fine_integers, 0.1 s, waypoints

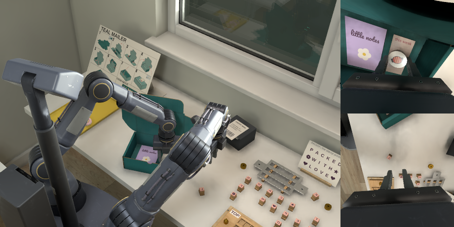R 464 -258 183, 0 0 -100, 100 1 0, 26. L 474 -42 27, 0 0 -100, 54 -84 0, 48. Base. Camera -485 -746 1343, 61 44 -66, 58 -81 0
46423,-25848,18302,-22095,-22320,-38,2630,47414,-4161,2743,-30095,-8881,-27,4750,0,0,0

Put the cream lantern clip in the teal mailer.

46427,-25839,18303,-22173,-22276,-22,2630,47463,-4140,2734,-30104,-8884,-35,5451,17,51,-13
